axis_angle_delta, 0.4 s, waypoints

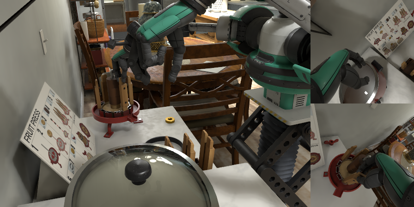R 559 -244 240, 1 -2 -100, 48 -88 3, 5, tips 15 35 125, 24 53 126, 6 55 125, -10 43 56, -22 42 51. L 537 312 428, -1 -1 -100, -96 27 0, 33, tips 15 -22 124, 23 -71 126, 6 -71 125, -10 -40 66, -22 -39 59. Base. Camera 649 781 591, -20 -89 -42, -97 23 -3

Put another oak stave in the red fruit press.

right position: 0.1 -0.4 -2.3; rotation: 0.96 0.28 -0.02 1.4; gripper: 0.0; thumb: 0.4 2.2 -0.8; index: -0.3 -1.3 -0.5; middle: 0.0 -0.8 -0.3; ring: 0.0 0.0 0.0; little: 0.0 0.0 0.0
left position: 0.0 0.0 0.0; rotation: 0.18 -0.01 -0.98 0.1; gripper: 3.4; thumb: 0.0 0.0 0.0; ring: 0.0 0.0 0.0; little: 0.0 0.0 0.0
base: 0.0 0.0 0.0
